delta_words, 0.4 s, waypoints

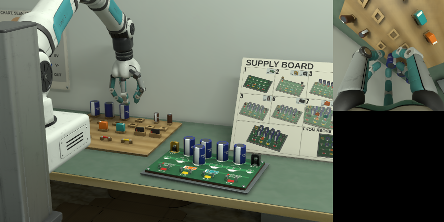R -138 507 1797, 6 99 14, -88 -1 48, 41, tips 0 -28 147, 26 -9 146, 17 23 147, -17 23 147, -27 -9 146. Base. Camera 607, 0 30 96, 100 1 0

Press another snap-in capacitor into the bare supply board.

R left 20 down 10 away 34 tipaway 1 ccw 1 close 1t500500500i500500500m500499499r500500500l500501499 B500500500
